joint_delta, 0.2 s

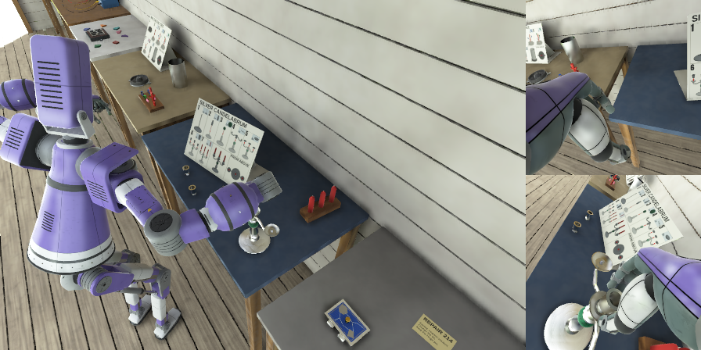R joints 107 120 -77 87 129 -87 -76, 225 -572 212, 1 0 -100, 72 70 1, 42, tips 15 18 124, 23 75 125, 6 76 126, -10 40 66. L joints 66 108 -29 139 91 -50 57, 381 264 252, 4 -34 -94, -100 -9 -1, 37, tips 15 -11 124, 15 -82 125, 6 -44 74, -10 -40 66. Torso joints 445. Base. Camera -386 -907 1035, 65 31 -70, 43 -90 -1

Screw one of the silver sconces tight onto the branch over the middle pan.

R487411522405490335299500t500500500i500500500m500500500r500500500 L500501499500500501500500t500500500i500500500m500500500r500499499 B500500500
